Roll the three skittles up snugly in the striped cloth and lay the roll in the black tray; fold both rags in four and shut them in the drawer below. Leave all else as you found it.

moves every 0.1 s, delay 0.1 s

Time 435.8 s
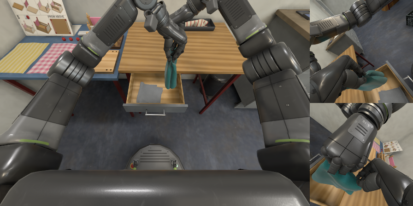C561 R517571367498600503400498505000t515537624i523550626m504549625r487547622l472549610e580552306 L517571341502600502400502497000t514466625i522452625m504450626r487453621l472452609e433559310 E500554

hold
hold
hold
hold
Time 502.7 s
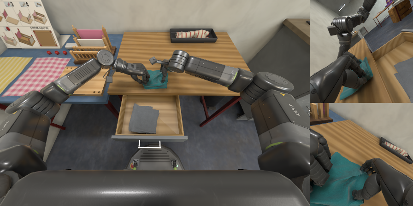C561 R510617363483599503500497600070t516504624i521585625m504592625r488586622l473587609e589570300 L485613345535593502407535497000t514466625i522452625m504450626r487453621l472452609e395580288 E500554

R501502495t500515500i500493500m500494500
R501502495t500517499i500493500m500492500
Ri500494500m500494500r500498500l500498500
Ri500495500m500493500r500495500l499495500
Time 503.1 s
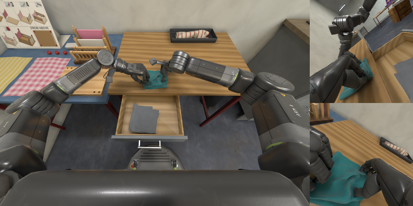C561 R510617361483598503500497600054t516515624i521579625m504588625r488582622l473584609e590570299 L485613345535593502407535497000t514466625i522452625m504450626r487453621l472452609e395580288 E500554

Rt499502500m500494500r500493500l499494500
Rm500495500r500493500l500494500
Rt499499501i500498500m500496501r500495500l500496500
Ri500499500l500497500
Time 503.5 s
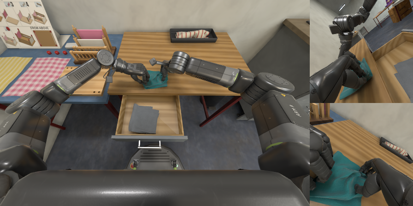C561 R510617361483598503500497600043t516521624i521575625m504582625r488576622l472578609e590571299 L485613345535593502407535497000t514466625i522452625m504450626r487453621l472452609e395580288 E500554

Rm500497500r500498500l500498500
Ri500499500m500497500r500497500l500497500
R501499498
R501494498
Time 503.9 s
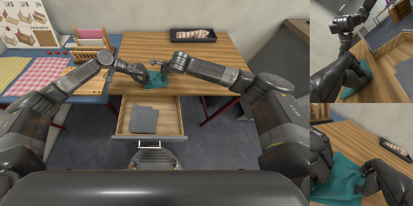C561 R510617361483598503500497600041t516521624i521574625m504580625r488571622l473573609e590570299 L485613345535593502407535497000t514466625i522452625m504450626r487453621l472452609e395580288 E500554

R501487499i500499500m500498500l500499500
R501480500500499500500r500499500l500499500
R501478499500496500500t499496500i500504500m500499500r500507500l500507500
R503481498500492499500t500491500i500510500m500505500r500509500l500513500
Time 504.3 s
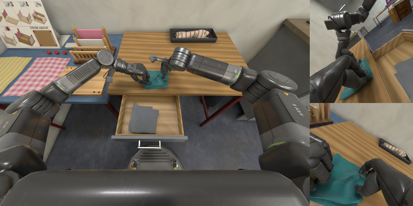C561 R510612361483599503499497600040t515520625i521573625m504577625r488570622l473572609e590569299 L485613345535593502407535497000t514466625i522452625m504450626r487453621l472452609e395580288 E500554

R506484498501490498500t500489500i500512500m500508500r500510500
R509486498501489497500r500510500
R512488497501489497500l500502500e513488495
R515490496500489498500l500502500
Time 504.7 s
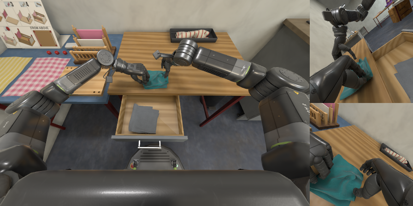C561 R513607360486599501486497599060t515509625i521585625m504585625r488583622l473585609e593565299 L485613345535593502407535497000t514466625i522452625m504450626r487453621l472452609e395580288 E500554

R516492495500489498500l500502500
R516495495500491498500l500502500
R514496496500493498500
R511498497500495499500
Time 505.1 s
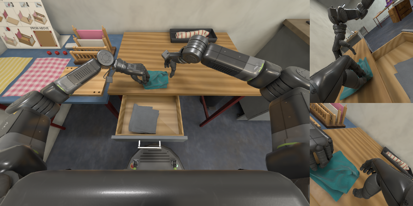C561 R519604359489599500473497596062t515508624i521585625m504585625r488586622l472588609e599562296 L485613345535593502407535497000t514466625i522452625m504450626r487453621l472452609e395580288 E500554

R507498498
R503499499500498500500
hold
R500499499
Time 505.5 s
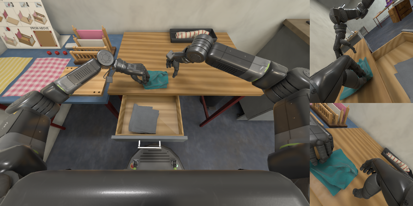C561 R521604359489599499469497595062t515508624i521585625m504585625r488586622l473588609e602561294 L485613345535594502407535497000t514466625i522452625m504450626r487453621l472452609e395580288 E500554

hold
Rt500503500i500497500m500497500r500498500l500498500
R501497495500498500500t500505500i500495500m500495500r500495500l500496500
R501496490501494499500i500495500m500495500l500496500
R502494482501489498500t500504500i500495500m500495500r500495500l500496500
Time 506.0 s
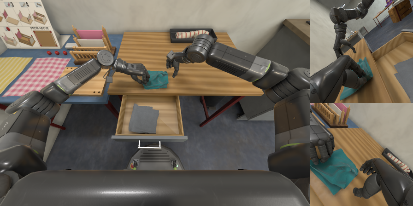C561 R521604358489599499467497594055t515512625i521582625m504582625r488583622l473585609e602561294 L485613345535593502407535497000t514466625i522452625m504450626r487453621l472452609e395580288 E500554

R502493476501485498500t500504500i500495500m500495500r500495500l500496500
R502493472500483497500t500504500l500496500
R500494470500481497500m500499500
R498496469500480497500t500508499i500496499m500498499e510493492
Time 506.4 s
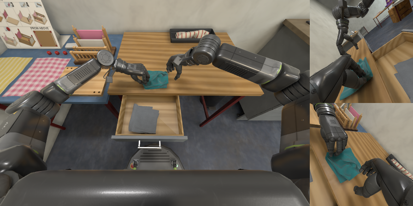C561 R522602349493600498449498586045t515516625i521576625m504576625r488577622l473580609e607560291 L485613345535593502407535497000t514466625i522452625m504450626r487453621l472452609e395580288 E500554

R497498468500481497500t500501500i500499500m500499500
R495499467500481497500i500501500m500501500
R493500466501481496500m500501500
R491502465501480496500m500501500
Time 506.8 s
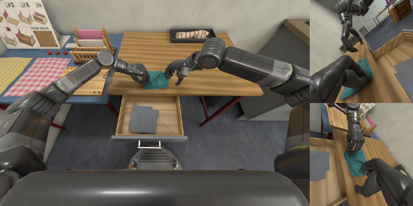C561 R521601337498600498429500570043t515518624i521576625m504576625r488577622l473579609e610558288 L485614345535594502407535497000t514466625i522452625m504450626r487453621l472452609e395580288 E500554

R488505463501480496500
R487509464500481496500
R485511464500481496500
R485514466500481496500
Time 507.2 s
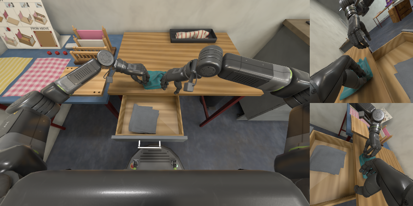C561 R517604324504600499413504549044t515518624i521576625m504576625r488577622l473579609e611559287 L485614345535594502407535497000t514466625i522452625m504450626r487453621l472452609e395580288 E500554

R485517467501481496500e492505507
R486525470501484497500e491509506
R486535472500487498500
R487546477499489499500
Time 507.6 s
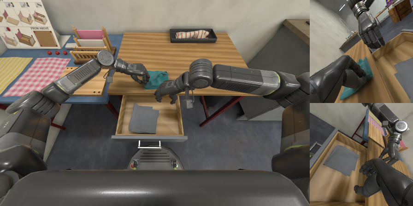C561 R511612312508600502404508528044t515518624i521576625m504576625r488577622l473579609e608561290 L485613345535594502407535497000t514466625i522452625m504450626r487453621l472452609e395580288 E500554

R490552483499491499500
R495550491500494500500
R498543495
R500530499
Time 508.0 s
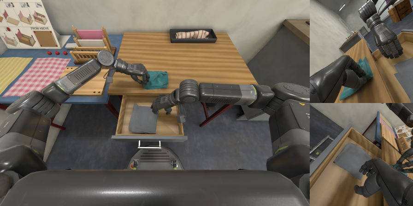C561 R508631306509600502402509518044t515518624i521576625m504576625r488577622l473579609e604572290 L485614345535594502407535497000t514466625i522452625m504450626r487453621l472452609e395580288 E500554

R500520499
R501510499
hold
hold
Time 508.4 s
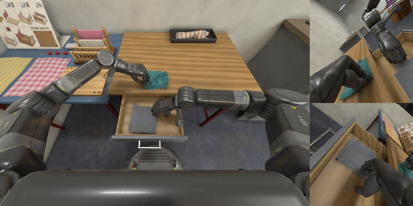C561 R508639306509600502402508517044t515518624i521576625m504576625r488577622l473579609e603577288 L485614345535593502407535497000t514466625i522452625m504450626r487453621l472452609e395580288 E500554

R500499500
hold
R500500500
R499502499
R499505499
R498508500
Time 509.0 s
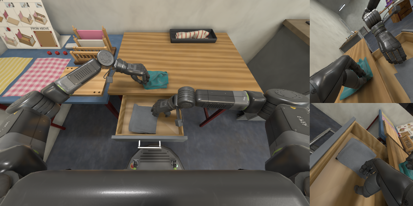C561 R508639306509600502402508518044t515518624i521576625m504576625r488577622l473579609e603577288 L485614345535594502407535497000t514466625i522452625m504450626r487453621l472452609e395580288 E500554

R498508500
R498506500
hold
Re499497503
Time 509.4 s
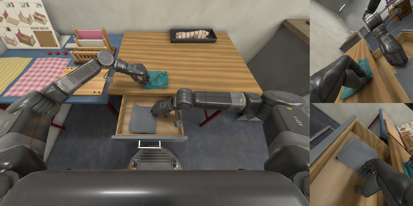C561 R507642306509600502402508518044t515518624i521576625m504576625r488577622l473579609e602579288 L485614345535594502407535497000t514466625i522452625m504450626r487453621l472452609e395580288 E500554

hold
hold
hold
R500500500
R499500502
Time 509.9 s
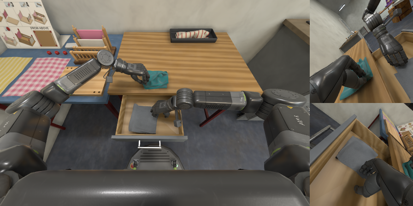C561 R507642306509600502402508518044t515518624i521576625m504576625r488577622l473579609e602578289 L485613345535593502407535497000t514466625i522452625m504450626r487453621l472452609e395580288 E500554

R497499504i500501501
R496499506i500501501
R495499507
R495499508
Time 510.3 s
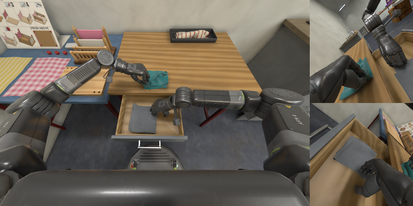C561 R506642308509600502402508517043t515518625i521576626m504576625r488577622l473579609e601578290 L485613345535594502407535497000t514466625i522452625m504450626r487453621l472452609e395580288 E500554

R495499507
R496500506
R497500504i500501500
hold
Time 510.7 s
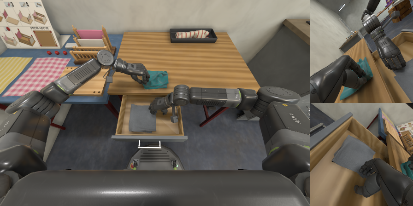C561 R504642311509600502402508518043t515518625i521576626m504576625r488577622l473579609e599578291 L485613345535593502407535497000t514466625i522452625m504450626r487453621l472452609e395580288 E500554

R499499500
Ri500502500
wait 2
R501492499i500501499
R503482498
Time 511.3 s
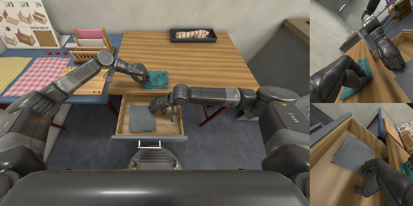C561 R504642311509600502402508518044t515518625i521576626m504576625r488577622l473579609e598578292 L485613345535593502407535497000t514466625i522452625m504450626r487453621l472452609e395580288 E500554

R506468497500501500500
R509459497500502500500i500500501
R513450499499506501500i500499501
R517447501498510501500
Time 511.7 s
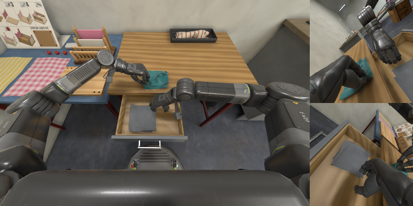C561 R506630311509600502402508519044t515518625i521577625m504576625r488577622l473579609e601573291 L485613345535593502407535497000t514466625i522452625m504450626r487453621l472452609e395580288 E500554

R521447504498513501500e520471492
R522451506498514502500e520472490
R522458510498515502500
R520467512498516503500
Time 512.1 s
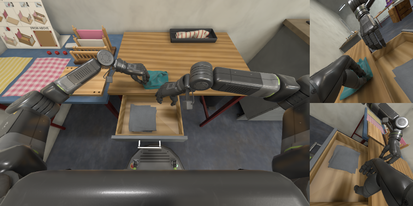C561 R514610312506600498407506535044t515518625i521576626m504576625r488577622l473579609e609562288 L485613345535593502407535497000t514466625i522452625m504450626r487453621l472452609e395580288 E500554

R517476515498516503500
R514483515499515503500
R510489513499511502500
R507493509500507501500
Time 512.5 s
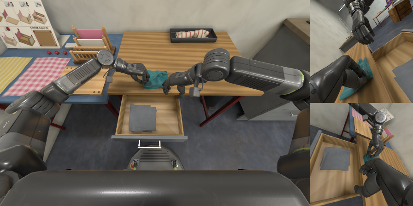C561 R520602318502600496416504554044t515518625i521576626m504576625r488577622l473579609e614558284 L485613345535594502407535497000t514466625i522452625m504450626r487453621l472452609e395580288 E500554

hold
hold
hold
R500498506500503500500t500499500i500501500
R500497513501506500500
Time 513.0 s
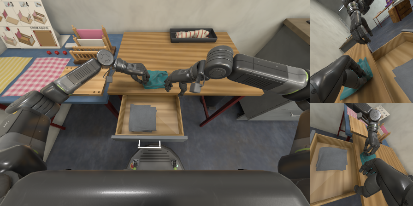C561 R521601320501600495418503557044t515518625i521576626m504576625r488577622l473579609e615557283 L485613345535594502407535497000t514466625i522452625m504450626r487453621l472452609e395580288 E500554

R499497524501511500500
R497497531502513501500
R495497536502516501500
R494497538502517501500
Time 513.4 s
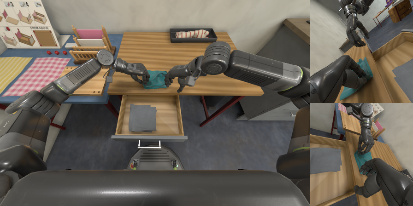C561 R521600328500600496425503566045t515517624i521577626m504576625r488577622l473579609e612557286 L485613345535594502407535497000t514466625i522452625m504450626r487453621l472452609e395580288 E500554

R492498537502518500500e480498518
R490498537502518500500e477498519
R487500537502518500500e473499521
R484503537503518500500
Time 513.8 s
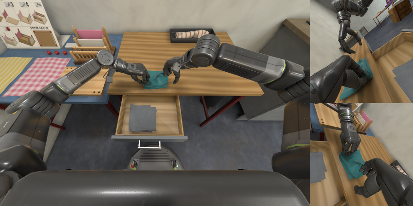C561 R518600343499600498443501582045t515517624i521577626m504576625r488577622l473579609e605557292 L485613345535594502407535497000t514466625i522452625m504450626r487453621l472452609e395580288 E500554

R481507535503518500500
R480510532503518499500
R483515524502514500500
R488518516502510500500
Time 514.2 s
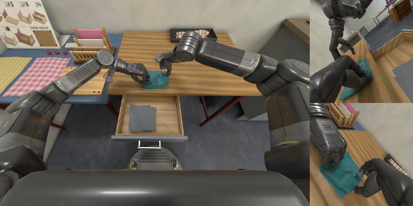C561 R511602357499600501464499593045t515517624i521577626m504576625r488577622l473579609e593559300 L485613345535594502407535497000t514466625i522452625m504450626r487453621l472452609e395580288 E500554

R493519509501506500500
R496516504501504500500
R498509501
R499504499
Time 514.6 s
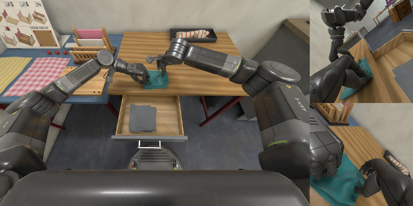C561 R508609362499600502474497596045t515517624i521577626m504576625r488577622l473579609e587563303 L485613345535593502407535497000t514466625i522452625m504450626r487453621l472452609e395580288 E500554

hold
hold
hold
R501501499
R501504500
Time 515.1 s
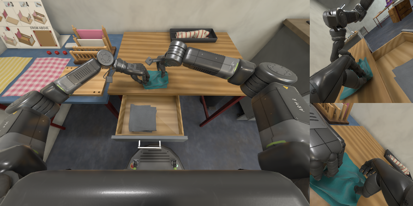C561 R507611362499600503474497597045t515517624i521577626m504576625r488577622l473579609e586564303 L485613345535593502407535497000t514466625i522452625m504450626r487453621l472452609e395580288 E500554

R501508500
R501511500
R501512499e499503499
R501511499
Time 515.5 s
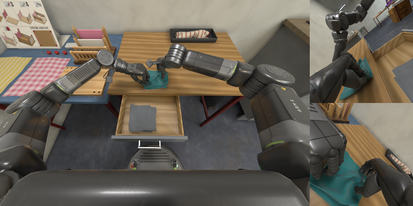C561 R508614362499600503474497597045t515517624i521577626m504576625r488577622l473579609e586565302 L485613345535593502407535497000t514466625i522452625m504450626r487453621l472452609e395580288 E500554

R500508499
R500506499
hold
hold
hold
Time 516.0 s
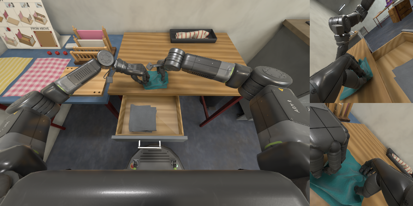C561 R508617363499600503474497597045t515517624i521577626m504576625r488577622l473579609e586567302 L485614345535593502407535497000t514466625i522452625m504450626r487453621l472452609e395580288 E500554

Rt500505500i500494500m500495500r500494499l500496500
hold
Ri500494500r500495500
Rt500505500i500494500m500495500r500495500l500496500
Rt501505500i500493500
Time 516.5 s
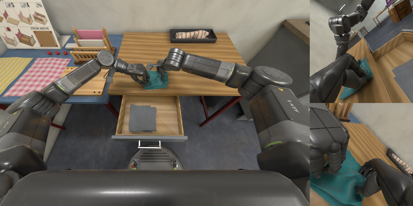C561 R508617363499600503474497597038t514519625i521572626m504572625r488571621l473576609e586566302 L485614345535593502407535497000t514466625i522452625m504450626r487453621l472452609e395580288 E500554

Rt501505500i500493500m500495500r500495500l500496500
Rt501506499i500493499m500495500r500495500l500496500
Rt500507499i500493499m500495500r500495500l500496500
Rt500506500i500494500m500495500r500495500l500495500
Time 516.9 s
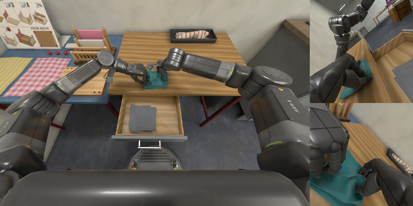C561 R508617363499600503474497597029t515521625i521564626m504567625r488565622l473571609e586566302 L485614345535593502407535497000t514466625i522452625m504450626r487453621l472452609e395580288 E500554

Rt500505500i500495500m500495500r500495500l500495500
Rt500505500i500495500m500495500r500495500l500495500
Rt500507500i500493500m500495500r500495500l500495500
Rt500507500m500495500r500495500l500494500
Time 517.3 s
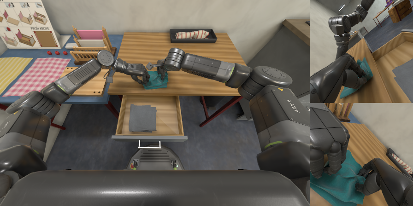C561 R507617363499600503474497597019t515525625i521558626m504561625r488559622l473565609e586567302 L485614345535593502407535497000t514466625i522452625m504450626r487453621l472452609e395580288 E500554

Rt500508500i500492499m500495500r500495500l500494500
Rt500502499i500491498m500494500r500495500l500494500
Ri499495499m500494500r500495500l500494500
Rm500493499r500495500l500494500
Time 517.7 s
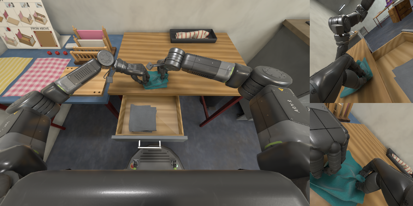C561 R507617363499600503474497597012t515527626i522553627m504556626r488553622l473558610e586566302 L485614345535593502407535497000t514466625i522452625m504450626r487453621l472452609e395580288 E500554

Rm500493499r500495500l500494500
Rt500506499i500496499m500498499l500495500
Rt501514497i500493497m501497497
Rt502522495i499489496m501495497
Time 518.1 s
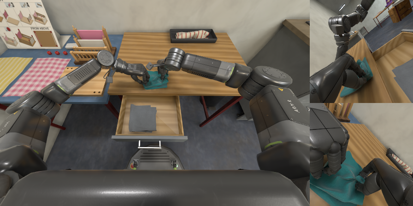C561 R507617363499600503474497597011t515525625i521551626m503552627r487547622l473550610e586566302 L485614345535593502407536497000t514466625i522452625m504450626r487453621l472452609e395580288 E500554

Rt502526492i498487494m501493496
hold
Ri499488495
Rm500494498
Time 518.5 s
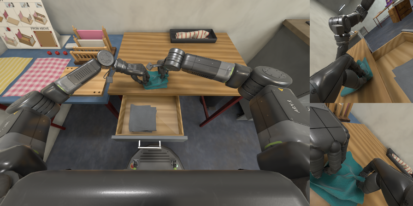C561 R507617363499600503474497597002t515533624i519549625m504551625r488547622l473549610e586567302 L485614345535593502407535497000t514466625i522452625m504450626r487453621l472452609e395580288 E500554

hold
hold
Rt503520493m501494497
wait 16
R502499499 L500497499
R501497499 L500496499
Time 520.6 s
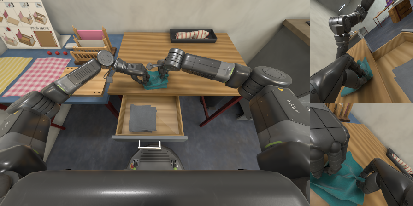C561 R507617363499600503474497597002t514532624i517548625m504550625r488547622l473549610e586567302 L485614345535593502407535497000t514466625i522452625m504450626r487453621l472452609e395580288 E500554

R501493499 L501493499
R500489499 L501492499
R500486499m500495498 L501490499
R500485499 L500489499
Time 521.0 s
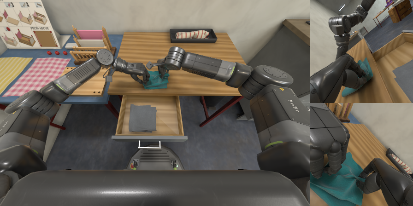C561 R508616363499600503474497597001t514533624i517548625m505549624r488547622l473549610e586566302 L485612345535593502407536497000t514466625i522452625m504450626r487453621l472452609e395580288 E500554

R500485498 L500489500
R500485498t503521493 L501489500
R499485498 L501490500
R499486498 L502490499
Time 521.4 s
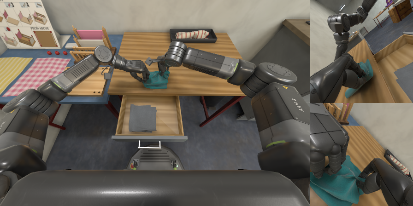C561 R507610362499600503474497597001t514533624i517548625m504548625r488547622l473549610e586563303 L485608345535593502407535497000t514466625i522452625m504450626r487453621l472452609e395578289 E500554

R500487498 L501490499
R500489498 L501491500
R500491499 L501493500
R500494499
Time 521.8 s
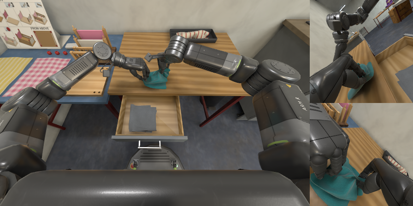C561 R507606362499600503474497597001t514533624i517548625m504548625r488547622l473549610e586561303 L485605346535593502407535497000t514466625i522452625m504450626r487453621l472452609e395577290 E500554

R500496499 L501497499
hold
hold
hold
